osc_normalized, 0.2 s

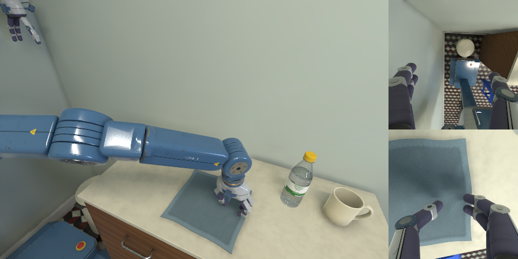R 389 -813 846, 17 -9 -98, -11 -99 7, 36, tips 0 -28 146, 12 26 147, -12 26 147. L 547 225 1229, 0 0 -100, 0 -100 0, 126, tips 0 75 145, 12 -74 147, -12 -74 147. Camera -4 -840 1378, 77 33 -55, 41 -91 2

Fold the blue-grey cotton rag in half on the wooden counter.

[-0.036, -0.079, -0.057, -0.009, -0.085, -0.120, 0.42, 0.000, 0.000, 0.000, 0.000, 0.000, 0.000, 0.000, 0.000, 0.000, 0.000, 0.000, 0.000, 0.000, 0.000, 0.000, -1.00, 0.000, 0.000, 0.000, 0.000, 0.000, 0.000, 0.000, 0.000, 0.000]
